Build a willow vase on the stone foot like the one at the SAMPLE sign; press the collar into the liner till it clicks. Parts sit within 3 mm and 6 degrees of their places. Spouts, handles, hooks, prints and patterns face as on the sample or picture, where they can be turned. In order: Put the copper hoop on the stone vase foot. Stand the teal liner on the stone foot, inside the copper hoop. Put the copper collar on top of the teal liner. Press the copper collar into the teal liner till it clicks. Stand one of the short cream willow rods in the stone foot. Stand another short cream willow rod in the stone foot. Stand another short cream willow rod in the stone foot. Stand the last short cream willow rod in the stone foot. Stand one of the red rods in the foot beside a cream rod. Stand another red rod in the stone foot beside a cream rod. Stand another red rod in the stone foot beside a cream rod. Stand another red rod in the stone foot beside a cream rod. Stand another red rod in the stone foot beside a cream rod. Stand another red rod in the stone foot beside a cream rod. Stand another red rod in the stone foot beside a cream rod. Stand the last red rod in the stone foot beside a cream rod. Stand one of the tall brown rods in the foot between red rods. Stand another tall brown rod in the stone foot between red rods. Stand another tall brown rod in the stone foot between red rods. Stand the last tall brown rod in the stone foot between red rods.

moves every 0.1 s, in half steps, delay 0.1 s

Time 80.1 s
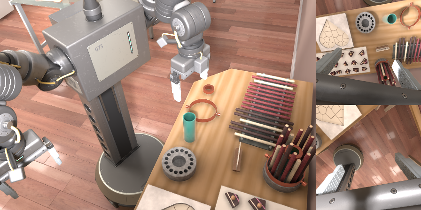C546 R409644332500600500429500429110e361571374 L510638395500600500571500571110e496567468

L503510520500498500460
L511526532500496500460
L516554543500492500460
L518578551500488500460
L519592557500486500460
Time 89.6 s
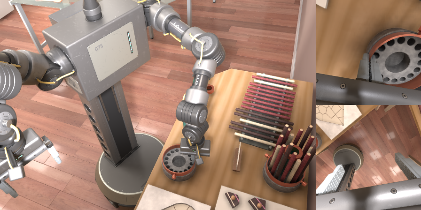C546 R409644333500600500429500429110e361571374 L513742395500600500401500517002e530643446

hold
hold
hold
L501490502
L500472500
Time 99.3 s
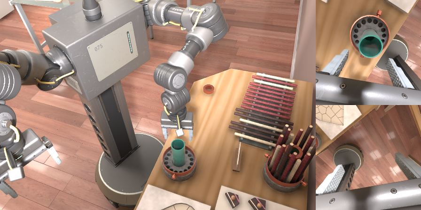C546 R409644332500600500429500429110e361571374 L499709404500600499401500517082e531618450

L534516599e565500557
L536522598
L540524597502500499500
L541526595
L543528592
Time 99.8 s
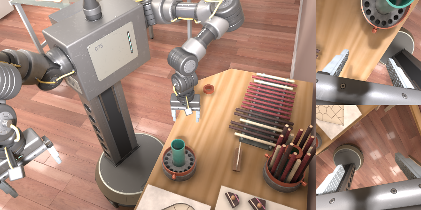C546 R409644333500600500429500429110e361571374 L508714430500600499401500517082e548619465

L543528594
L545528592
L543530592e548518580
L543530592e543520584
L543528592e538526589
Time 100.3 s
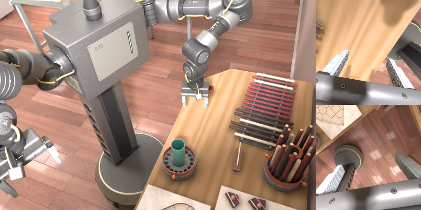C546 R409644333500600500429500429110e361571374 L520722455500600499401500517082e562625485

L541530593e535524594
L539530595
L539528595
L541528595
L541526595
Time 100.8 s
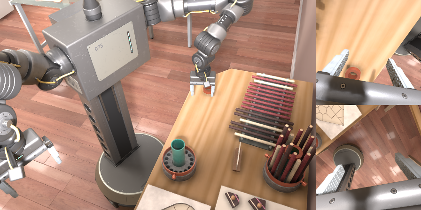C546 R409644333500600500429500429110e361571374 L531729480500600500401500517082e571632513

L539524595
L538522589
L533522580
L527520563e480512588
L520520544
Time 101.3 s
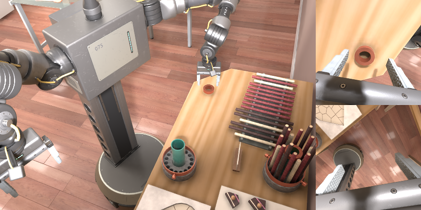C546 R409644333500600500429500429110e361571374 L541736503500600500401500517082e570639547

L512520522
L504520507
L500512500
hold
hold
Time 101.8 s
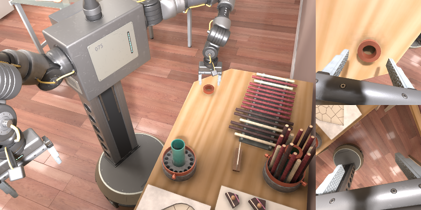C546 R409644333500600500429500429110e361571374 L543740508500600500401500517082e568642555

hold
L499518498
L498536499e501530498
L498540499e498540501
L500536500
L500526500
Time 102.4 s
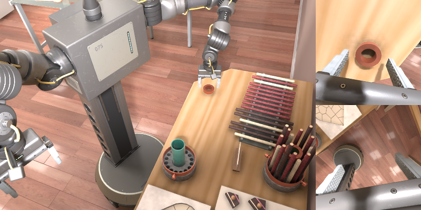C546 R409644333500600500429500429110e361571374 L543746507500600500401500517082e568647555

L498516501
L498508501
L500504500
hold
hold
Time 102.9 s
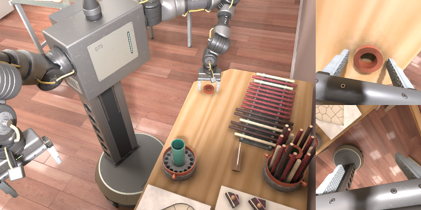C546 R409644333500600500429500429110e361571374 L543750507500600500401500517082e568650554

L500500500500500500460
L500500500500500500460
L500500500500500500460
L500500500500500500460
L500500500500500500460
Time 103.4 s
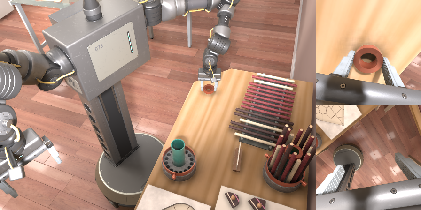C546 R409644333500600500429500429110e361571374 L543751507500600500401500517057e568650554

L500500500500500500490
L500500500500500500490
L500500500500500500490
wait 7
L500486500
L500472500
L497470497
L494476491
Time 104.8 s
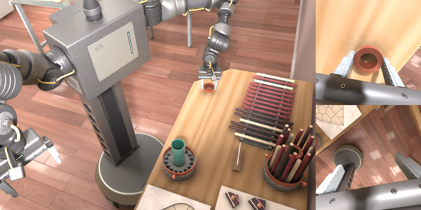C546 R409644333500600500429500429110e361571374 L543747507500600500401500517056e568648555

L490480476
L484478461
L478472442
L470468425
L463464413e516474374
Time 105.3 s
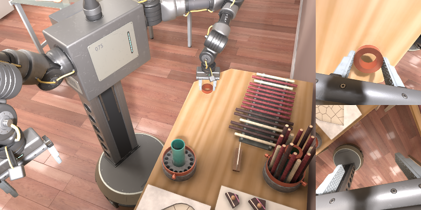C546 R409644333500600500429500429110e361571374 L539740497500600500401500517056e571646544

L461460407e509466367
L461458405e497464371
L461458407e487462379
L461456407e478456386
L459454407e469440390
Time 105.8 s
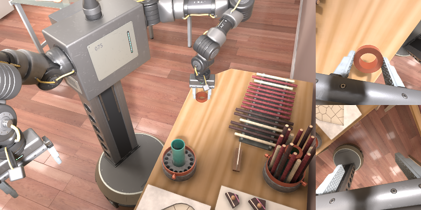C546 R409644333500600500429500429110e361570374 L528730472500600500401500517056e571637510

L461452405e463436398
L461456407e460450411
L461456407e458462420
L461456407e455464425
L461458405e452468428
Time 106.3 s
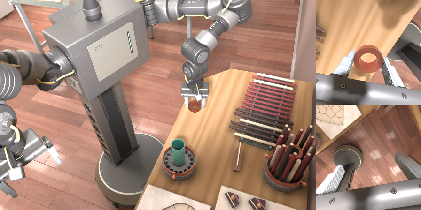C546 R409644332500600500429500429110e361571374 L518717447500600500401500517056e561623484

L461460405e449472431
L461462405e445476434
L460464403e442480435
L460470401e435482434
L460474401
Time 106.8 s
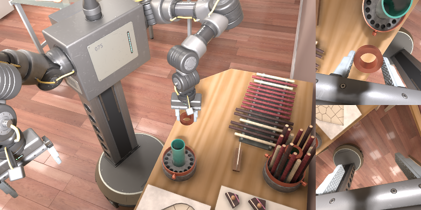C546 R409644333500600500429500429110e361571374 L507707421500600500401500517056e546616465

L462480409
L466486416
L474498434
L482506455
L490514478
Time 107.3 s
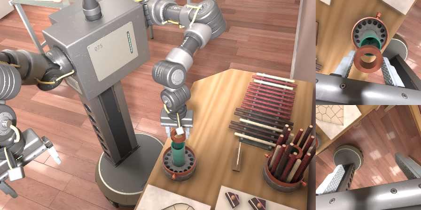C546 R409644332500600500429500429110e361571374 L498704399500600501401500517056e529615450

L498516492
L502512499
hold
L501500502
hold
L500500500499500498500
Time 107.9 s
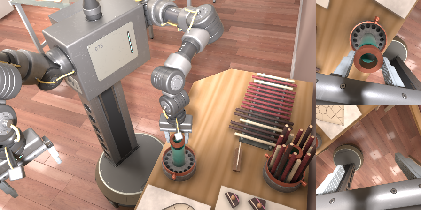C546 R409644333500600500429500429110e361571374 L497707397500600500401500517056e526617447

L502502499497500490500
L502504501497500482500
L501506502496500478500
L500506500496500478500e461484483
L499506498498500486500e466480488
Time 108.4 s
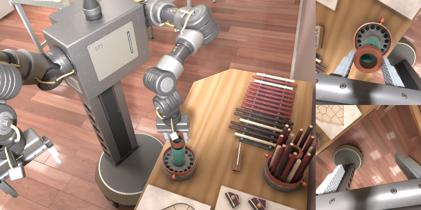C546 R409644333500600500429500429110e361571374 L497708397513599498402513516056e522616445

L500506500
hold
L501504502
L496504501
L492502502
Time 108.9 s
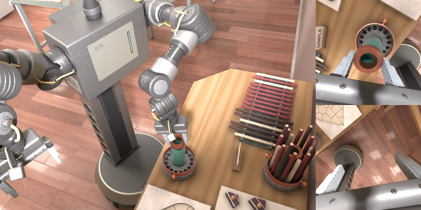C546 R409644333500600500429500429110e361571374 L497709397517599497403517516056e518614443

L492502502
L494502502499500504500
L496504501501500510500
L500502500502500514500
L504502501502500514500
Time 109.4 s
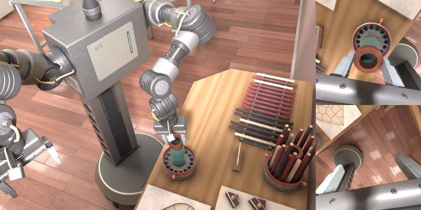C546 R409644333500600500429500429110e361571374 L496710397512599498402512516056e519615444

L504500501502500514500
L502500499504500514500
L502502499503500512500
L504504499502500508500
L504504501
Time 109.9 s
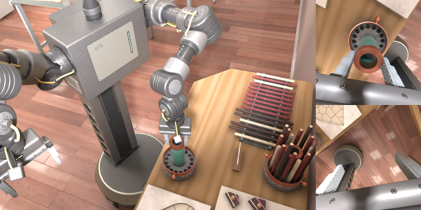C546 R409644333500600500429500429110e361571374 L497711397500600500401500516056e525617446

hold
L500500500
hold
hold
L500504500
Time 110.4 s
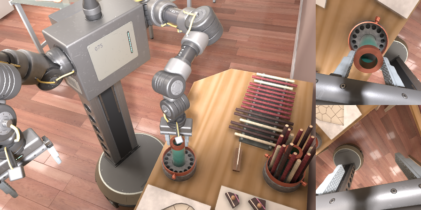C546 R409644333500600500429500429110e361571374 L497711397500600500401500517056e526618446

L500510500
L501514502
L501518502
L500524500
L500526500
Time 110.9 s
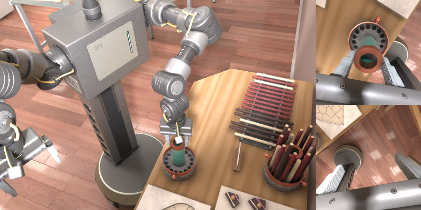C546 R408644333500600500429500429110e361570374 L497712397500600500401500517057e526618446

L501526502
L501524502
L501522502
hold
hold
hold
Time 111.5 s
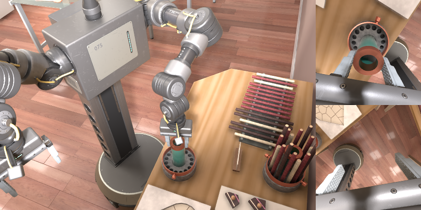C546 R408644333500600500429500429110e361571374 L497713397500600499401500517056e526620446

L501512502
L501504502e498496501
L500496500e499490502
L500488500e499488502
L501480502
L501482502
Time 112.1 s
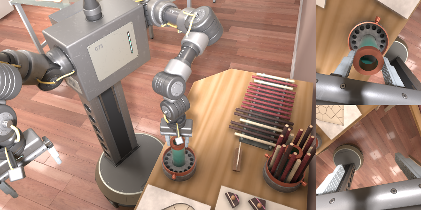C546 R409644332500600500429500429110e361571374 L497712397500600500401500517056e525618446

L501488502
L500494500
L500496500
hold
hold
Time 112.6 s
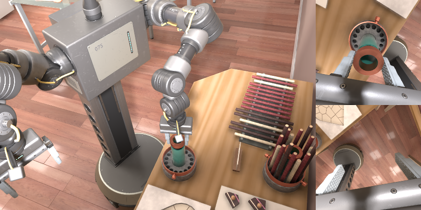C546 R409644333500600500429500429110e361571374 L497709397500600500401500517056e525616447

hold
L500508500
L500514500
L500516500
L500514500
L500510500
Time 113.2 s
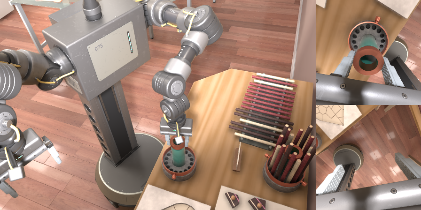C546 R409644333500600500429500429110e361571374 L497712397500600500401500517056e525617446

L501506502
L501504502
hold
hold
L500502500500500500510
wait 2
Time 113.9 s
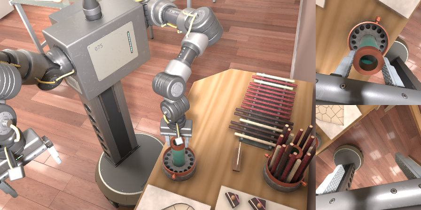C546 R409644333500600500429500429110e361571374 L497713397500600500401500517056e525619446

hold
L500488500
L500468500
L500460500
L499468502
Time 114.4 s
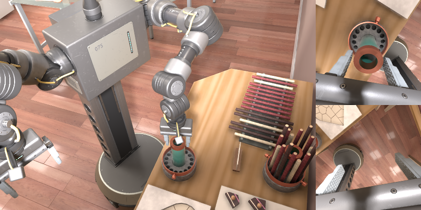C546 R409644332500600500429500429110e361571374 L497711397500600500401500517066e525617447

L501482502
hold
hold
L500500500500500500470
hold
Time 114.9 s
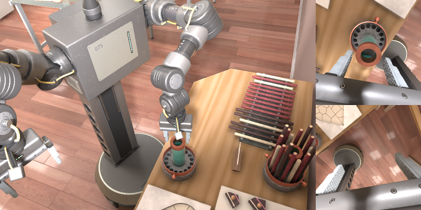C546 R409644333500600500429500429110e361571374 L497706397500600500401500517066e525614448

hold
hold
hold
hold
L500502500
L500508500
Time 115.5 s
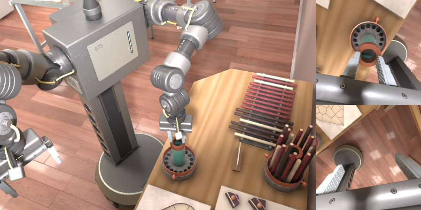C546 R409644333500600500429500429110e361571374 L497706397500600500401500517036e525614448

L500514500
L500516500
L500516500
L501520502
L501526502
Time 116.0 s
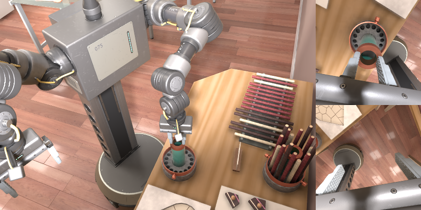C546 R409644333500600500429500429110e361570374 L497708397500600500401500517036e525615447

L502532499
L502536499
hold
hold
L500522500
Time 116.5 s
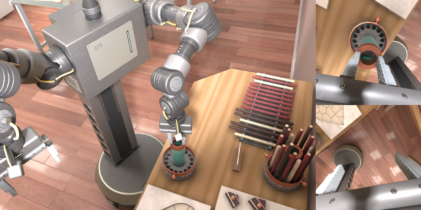C546 R408644333500600500429500429110e361571374 L497709397500600499401500516036e525616447

L500508500
L500498500
L500490500500500500532
hold
L499494502
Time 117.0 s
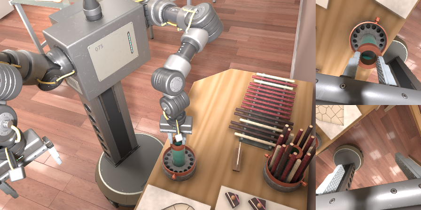C546 R409644332500600500429500429110e361571374 L497708397500600500401500517036e525615447

L501498502
hold
hold
L500502500
L501512502
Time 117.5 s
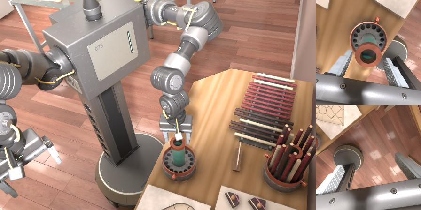C546 R409644332500600500429500429110e361571374 L497707397500600500401500517068e525615447

L499522502
L500522500
L500516500
L500510500
hold
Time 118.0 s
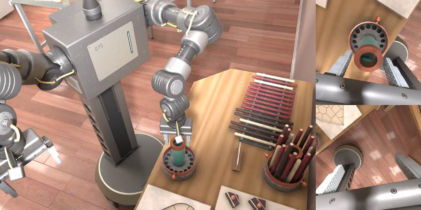C546 R409644333500600500429500429110e361571374 L497711397500600500401500517068e525618446

hold
L500500500500500500460
L500500500500500500460
L500500500500500500460
L500500500500500500460
